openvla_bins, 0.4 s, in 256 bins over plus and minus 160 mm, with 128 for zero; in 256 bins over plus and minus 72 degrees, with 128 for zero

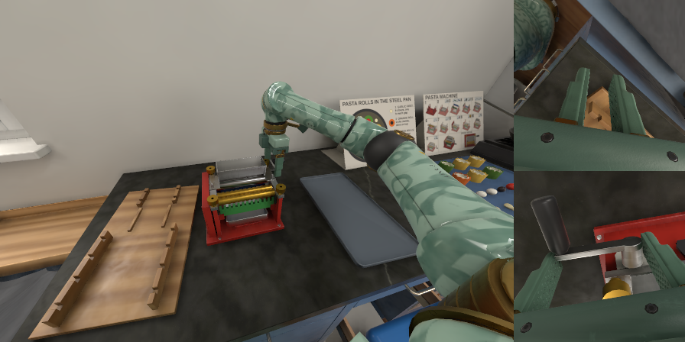R 52 -19 578, -1 83 56, 30 54 -79, 81. L -448 233 171, -1 83 56, -70 -40 59, 22. Base. Head -29 34. Camera 1349, 0 -82 -57

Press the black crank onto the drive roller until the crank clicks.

128 128 128 128 128 128 227 128 128 128 128 128 128 50 128 128 128 128 128
